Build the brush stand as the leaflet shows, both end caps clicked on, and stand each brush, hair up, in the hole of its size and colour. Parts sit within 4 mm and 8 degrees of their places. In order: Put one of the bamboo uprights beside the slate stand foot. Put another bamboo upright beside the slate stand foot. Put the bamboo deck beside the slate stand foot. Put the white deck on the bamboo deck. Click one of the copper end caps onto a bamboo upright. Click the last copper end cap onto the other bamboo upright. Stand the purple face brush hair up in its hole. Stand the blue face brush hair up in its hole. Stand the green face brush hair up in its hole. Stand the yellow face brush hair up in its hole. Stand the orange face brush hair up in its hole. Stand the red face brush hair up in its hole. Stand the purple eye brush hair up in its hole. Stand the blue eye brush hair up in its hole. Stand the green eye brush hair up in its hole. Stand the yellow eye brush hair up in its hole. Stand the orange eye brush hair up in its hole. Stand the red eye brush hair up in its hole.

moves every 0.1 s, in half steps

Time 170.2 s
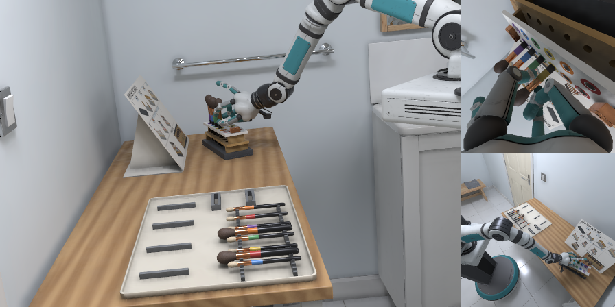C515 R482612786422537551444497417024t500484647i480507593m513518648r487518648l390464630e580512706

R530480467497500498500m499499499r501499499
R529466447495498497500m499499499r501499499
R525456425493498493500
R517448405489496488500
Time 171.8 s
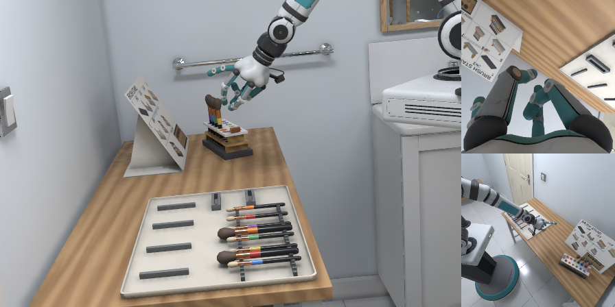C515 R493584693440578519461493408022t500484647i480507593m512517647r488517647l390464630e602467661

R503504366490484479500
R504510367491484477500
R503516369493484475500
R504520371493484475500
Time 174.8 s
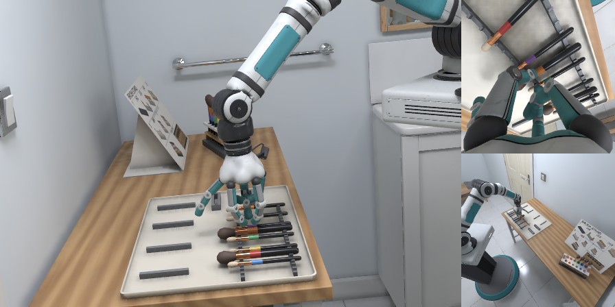C515 R497629587505600500502500400022t500484647i480507593m512517647r488517647l390464630e568502619

R503512499
R503526499
R502534501
R502530501
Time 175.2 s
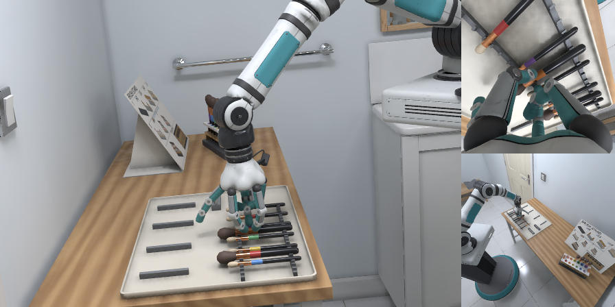C515 R497633587505600501502500400022t500484647i480507593m512517647r488517647l390464630e566505618

R502518501
hold
hold
hold
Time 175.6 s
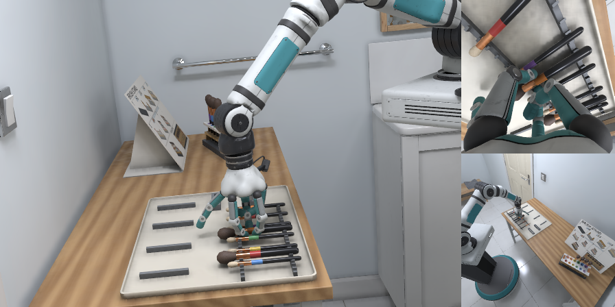C515 R497636587505600500502500400022t500484647i480507593m512517647r488517647l390464630e566507618

hold
Rt500505500m498497500r502497500
hold
Rt500505500
Rt500505499m498497500r502497500
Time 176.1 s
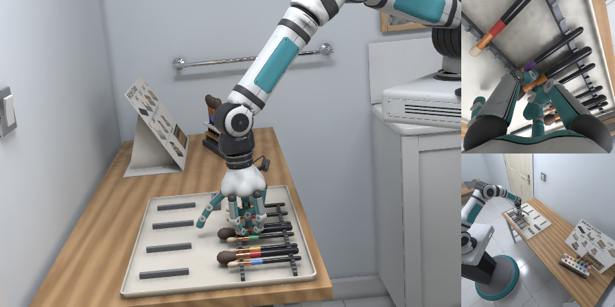C515 R497636587505600500502500400018t500487648i480507593m511515648r489515648l390464630e566507618

Rt500506499r501497500
Rm499497500
Rt500506498r500496500
Rt500509496m500496500
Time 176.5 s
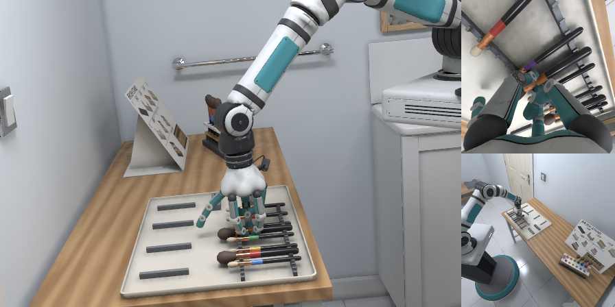C515 R497636587505600500502500400017t500488649i480507593m511515649r489515649l390464630e566507618

Rt500511495
hold
hold
hold
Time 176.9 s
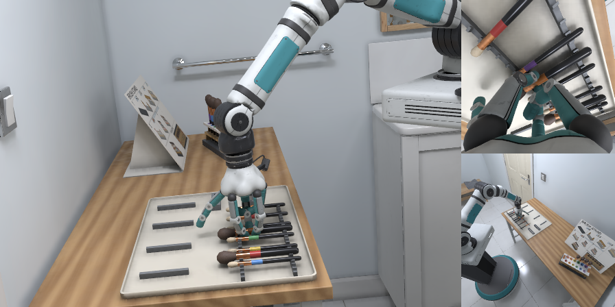C515 R497636587505600501502500400017t500489649i480507593m511516650r489516650l390464630e566507618

R501494498
R503484499
R503470507499500502500
R502458518498502503500
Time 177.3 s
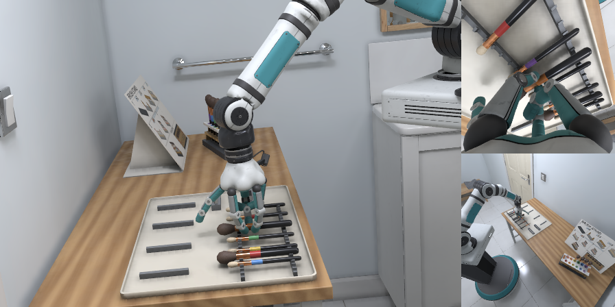C515 R497632588504600500502500400017t500490648i480507593m511517650r489517650l390464630e567505618

R502450540497506508500
R502446560498508511500
R501448583497510515500
R501452600495512518500
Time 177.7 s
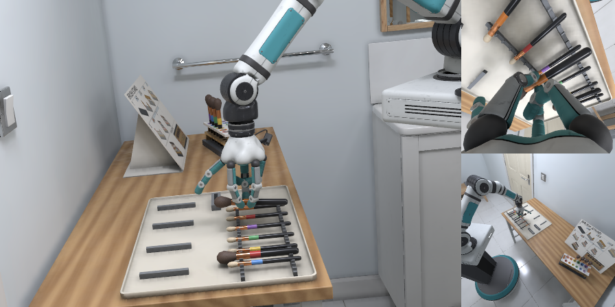C515 R496621602495600497495497400017t500490648i480507593m511517650r489517650l390464630e572493626

R503454609495514521500
R502456610496514524500
R502458610497514525500
R500460612499516526500
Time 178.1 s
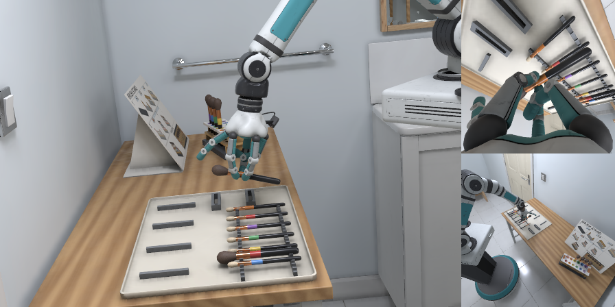C515 R496612626477597495486492401017t500490648i480507593m511517650r489517650l390464630e581480639

R502462610501516527500
R502464610502516526500
R502466610503516527500
R502468610503516527500
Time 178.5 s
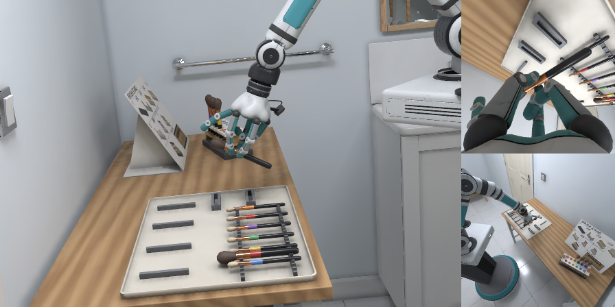C515 R495605647460592499477489403017t500490648i480507593m511517650r489517650l390464630e589473649

R503468612505518528500
R501470615508518527500
R501472615508516527500
R501474618511516527500
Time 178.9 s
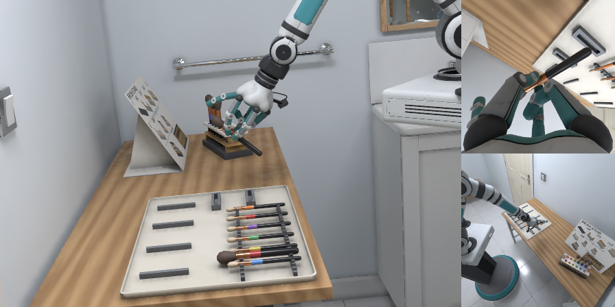C515 R493598674441580510467487407017t500490648i480507593m511517650r489517650l390464630e594470656

R502476623512518525500
R504478624513518526500
R504482622515518525500
R503484619516518526500
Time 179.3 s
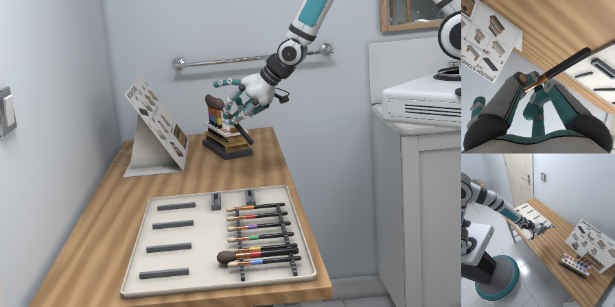C515 R493594700430567525457489410017t500490648i480507593m511517650r489517650l390464630e595470663

R500484619519516525500
R501486618520516524500
R500488616520516524500
R500492616520516524500
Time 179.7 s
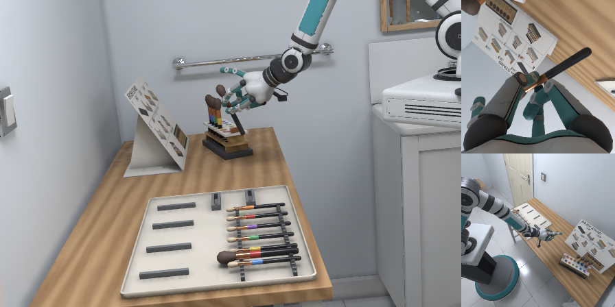C515 R492591726423549541449492414017t500490648i480507593m511517650r489517650l390464630e592475673

R500494616520516524500
R500496616522514525500
R500498616525514524500
R498500615526514523500
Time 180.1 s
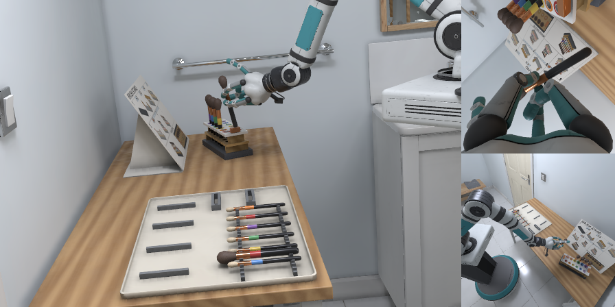C515 R491590752421527556441496419017t500490648i480507593m511517650r489517650l390464630e586485685

R497502610524514521500
R494506600522512520500
R488514581517508517500
R482520565514506512500
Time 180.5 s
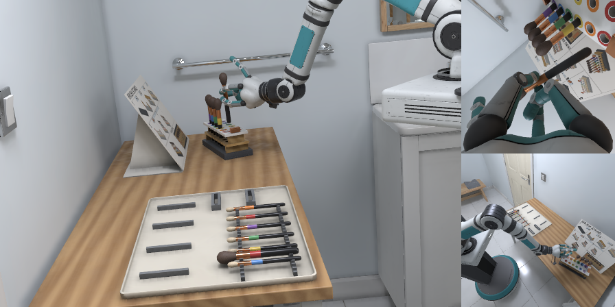C515 R489592772423508564436499423017t500490648i480507593m511517650r489517650l390464630e580499696

R478520546
R480518530503502502500
R484512516
R490510508
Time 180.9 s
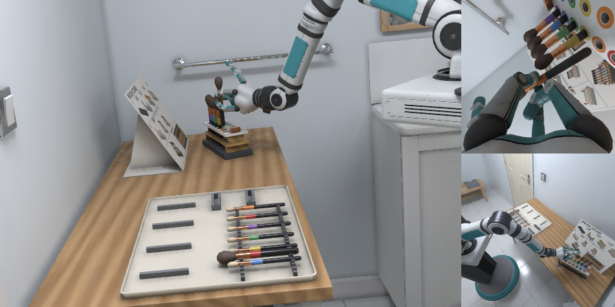C515 R484595778424505565435500424017t500490648i480507593m511517650r489517650l390464630e577508700

hold
hold
hold
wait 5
R503502499
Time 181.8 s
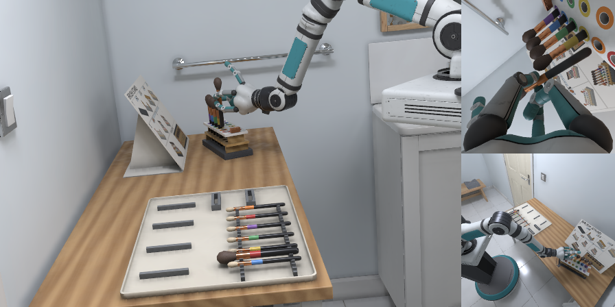C515 R484596778424505565435500424017t500490648i480507593m511517650r489517650l390464630e577509700

R503508499
R503514499498500499500
R504518501
R504524501
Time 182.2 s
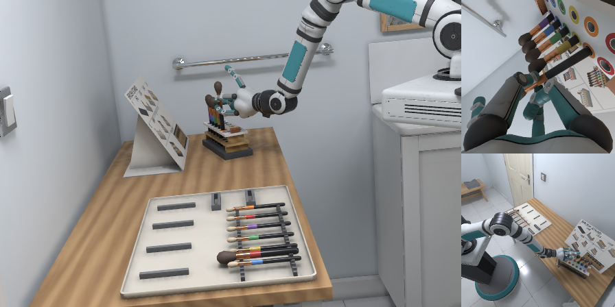C515 R484600778424506565435500424017t500490648i480507593m511517650r489517650l390464630e576511701

R503532499
R503534499496500495500
R503534499491500489500
R502528501480500476500
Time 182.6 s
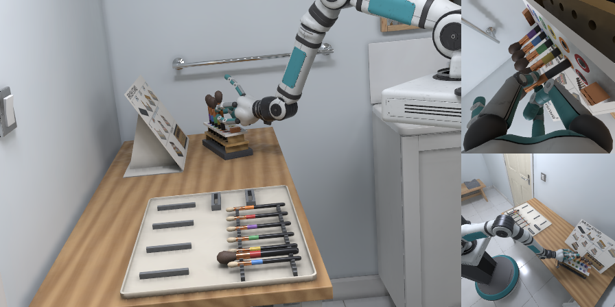C515 R484608778425514564435501424017t500490648i480507593m511517650r489517650l390464630e575515702

R501524503471500465500
R501514503471500465500
R502510501475500473500
R503504499484500484500
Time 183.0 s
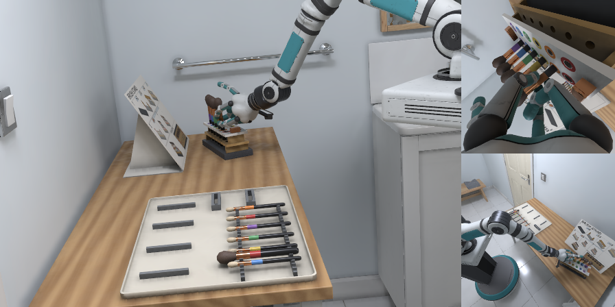C515 R484612779431542559435500424017t500491648i480507593m511517650r489517650l390464630e577508700

R503500499
hold
hold
R503496499500500500500
Rt500496500m503502500r497501500
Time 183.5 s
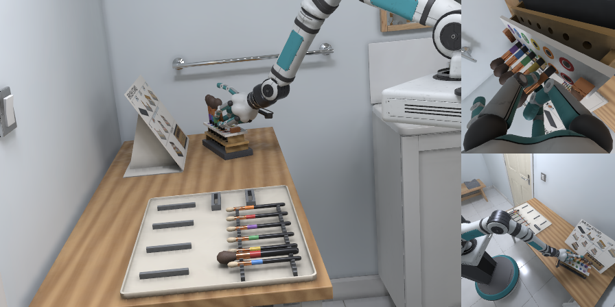C515 R484613779432544559435500424017t500491648i480507593m511517650r489517650l390464630e577507700

Rm504501500r496501500
Rt500496500m504501500r495500500
Rt500496500m503502500r497501500
Rt500496500m501503500r499503500
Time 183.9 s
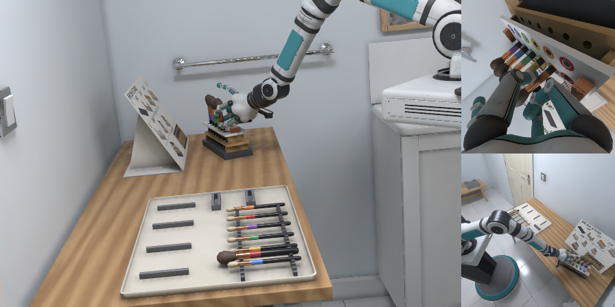C515 R484613779432544559435500424025t500486648i480507593m515518650r484518650l390464630e577507700

Rr501503500
Rt500499499m499501499r501501499
Rm499499499r501500499
Rm499499499r501499499
Rm498498499r501498499
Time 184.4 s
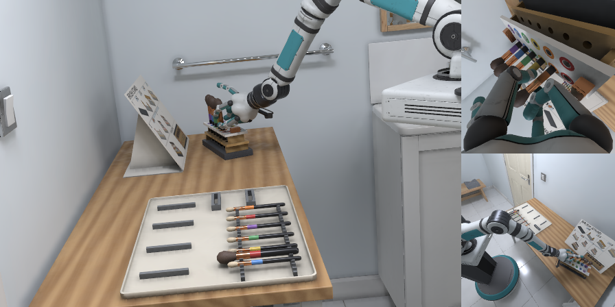C515 R484613779432544559435500424027t500484647i480507593m514519649r486519649l390464630e577507700

Rr501498499
Rm499499499r501499499
Rm499499499r501499499
Rr501499499
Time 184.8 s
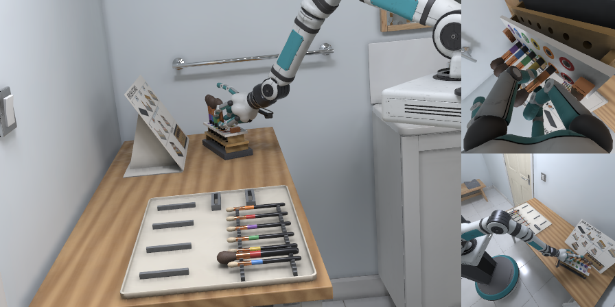C515 R484613779432544559435500424024t500484647i480507593m513517648r487517648l390464630e577507700

Rm499499499r501499499
Rr501499499
hold
Rm500500499
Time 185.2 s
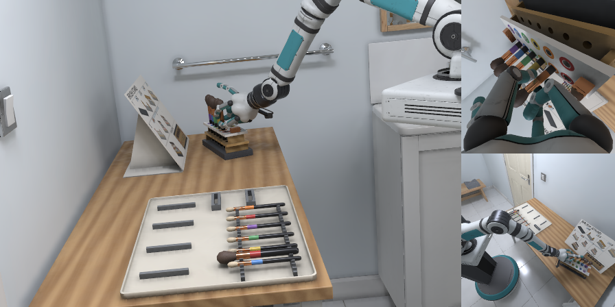C515 R484613779432544559435500424022t500484647i480507593m512516647r488516647l390464630e577507700

hold
R506498499
R510496492
R517492483
R523488470498498499500
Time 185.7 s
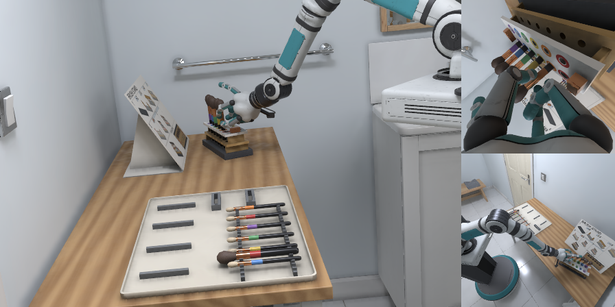C515 R486612776432544558435500424022t500484647i480507593m512517646r488516647l390464630e578505699

R524486451495496497500
R517486429490494493500
R509490406485492490500
R498492390482490488500
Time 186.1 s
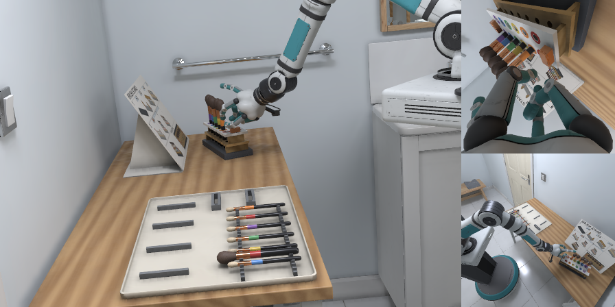C515 R489610759432552551439498421022t500484647i480507593m512517646r488516647l390464630e580496693

R491492379480488486500
R488494377480488484500
R489496376480488484500
R490496374481486482500
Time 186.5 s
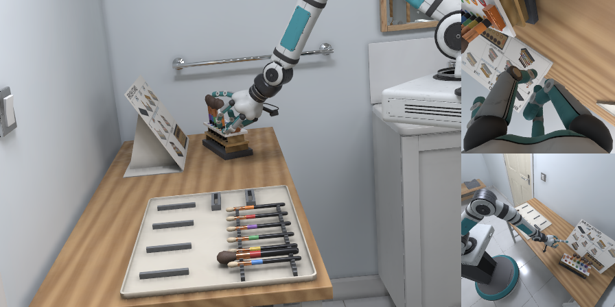C515 R486610732435566537445493416022t500484647i480507593m512517646r488516647l390464630e581487682

R493498373483484483500
R493498373483486483500
R493498373484486481500
R493498373485484483500
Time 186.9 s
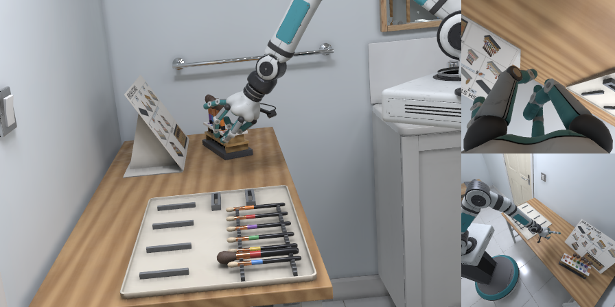C515 R484610705441578522453490412022t500484647i480507593m512517646r488516647l390464630e582482671

R495500373485484483500
R497502371486486481500
R497500371489486480500
R498502370491484482500
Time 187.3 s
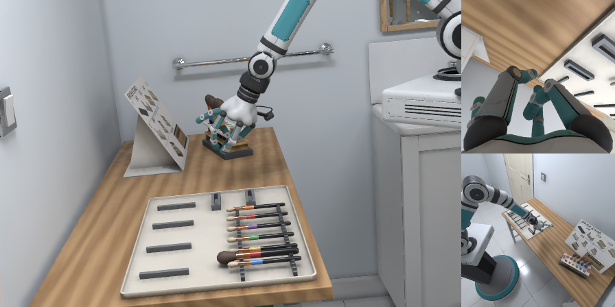C515 R484611677452587509461488409022t500484647i480507593m512517646r488516647l390464630e581480661

R501502372491484482500
R503504373492484480500
R504506374494484481500
R505506372494486481500
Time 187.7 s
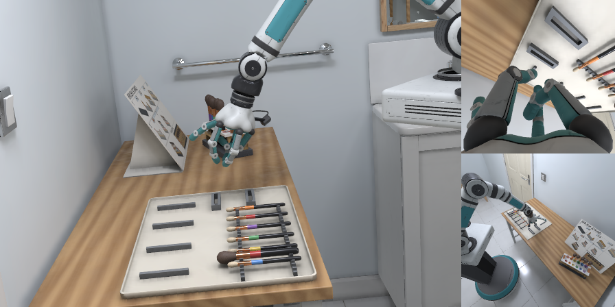C515 R485613649464593500470489405022t500484647i480507593m512517646r488516647l390464630e579481651

R507506374495486479500
R507506374496484481500
R510508373498484482500
R511510374498486482500
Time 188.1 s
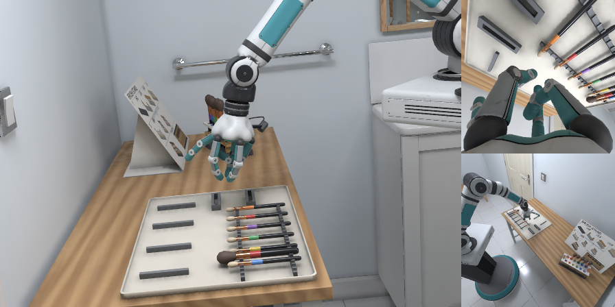C515 R487615622478598496479491403022t500484647i480507593m512517646r488516647l390464630e576484639

R513510375500486483500
R514510374500486483500
R516512375501486484500
R518514376503486485500
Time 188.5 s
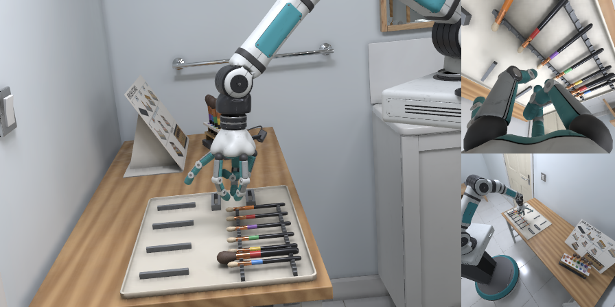C515 R490618598490599495487494401022t500484647i480507593m512517646r488516647l390464630e572492627

R519514374503486485500
R520514376502488487500
R521516381502488489500
R521520388504490491500
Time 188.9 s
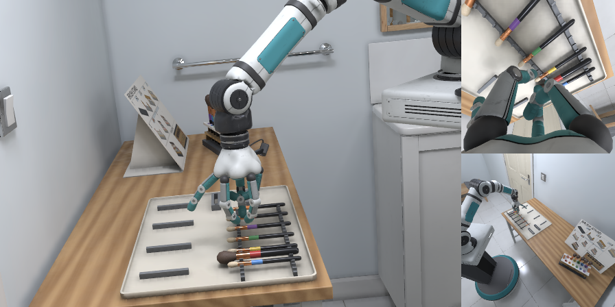C515 R495622568501600499497499400022t500484647i480507593m512517646r488516647l390464630e570503613

R519524406503492492500
R516526431502494494500
R511522459499496497500
R505518482
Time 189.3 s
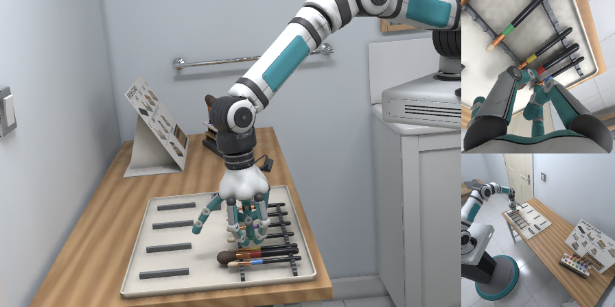C515 R497627555505600501501501400022t500484647i480507593m512517646r488516647l390464630e569514604

R501512496
hold
hold
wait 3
R502498504
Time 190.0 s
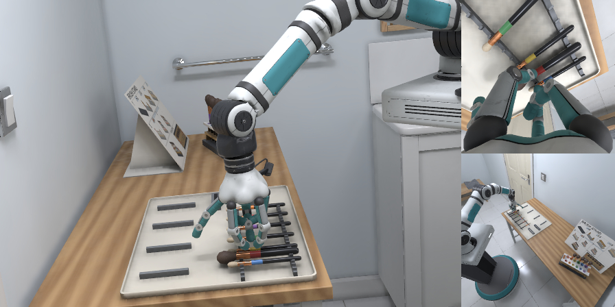C515 R497629555505600500501500400022t500484647i480507593m512517646r488516647l390464630e569515604

hold
hold
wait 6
R502512501
R502526501
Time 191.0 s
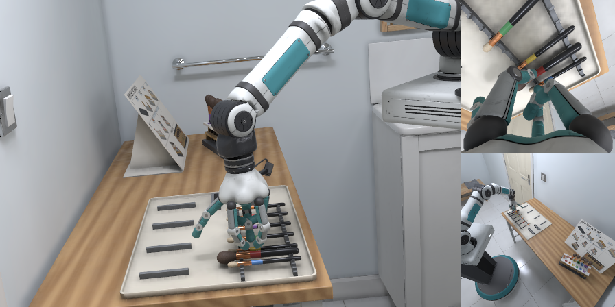C515 R497629555505600500501500400022t500484647i480507593m512517646r488516647l390464630e569516604

R502534501
R502530501
R502518501500498500500
hold
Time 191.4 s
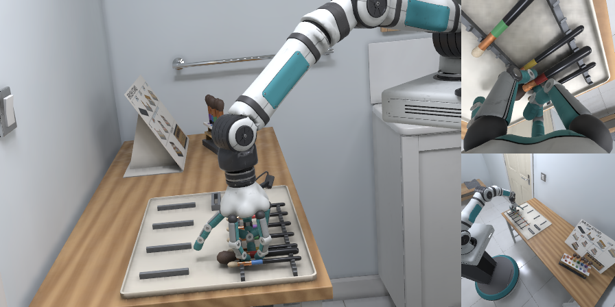C515 R497636555505600500502500400022t500484647i480507593m512517646r488516647l390464630e568520603

R502498501500500500500
hold
Rt500505500m498497500r502497500
hold
Rt500505500
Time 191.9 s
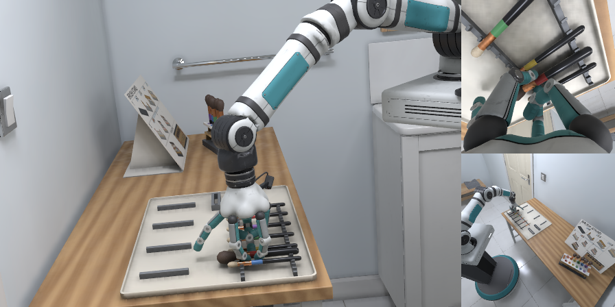C515 R497636555505600500502500400018t500487647i480507593m511515647r489515647l390464630e568520603

Rt500505499m498497500r502497500
Rt500506499
hold
Rt500507498m499497500r502497500
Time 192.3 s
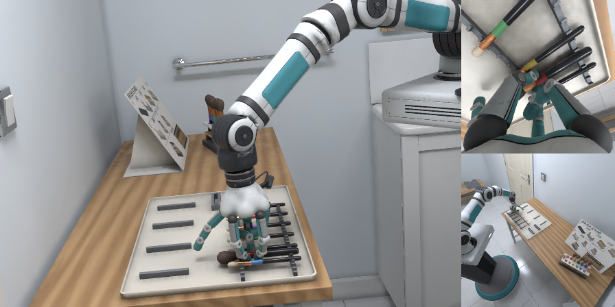C515 R497636555505600500502500400017t500488649i480507593m511515648r489515649l390464630e568520603

Rt500510496r501497500
Rt500512494
hold
hold
